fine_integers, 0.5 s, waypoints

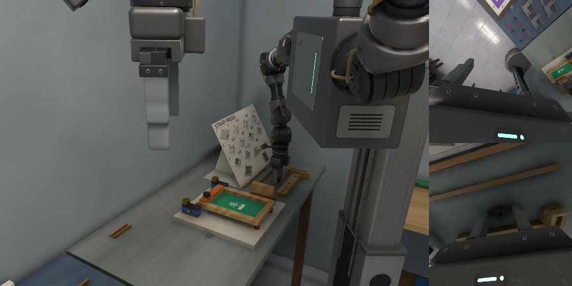R 57 -507 15, 0 0 -100, -52 -85 0, 50. L 427 477 587, 0 0 -100, 0 -100 0, 110. Base. Camera 381 856 703, -3 -93 -36, -100 2 2
5748,-50657,1495,30236,-8496,-18,4996,42722,47707,58670,31410,-1,-1,11000,0,0,0

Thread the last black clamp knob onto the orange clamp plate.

5784,-50677,1474,30234,-8494,-25,39,42746,47714,58661,31411,0,-2,11000,14,-6,2
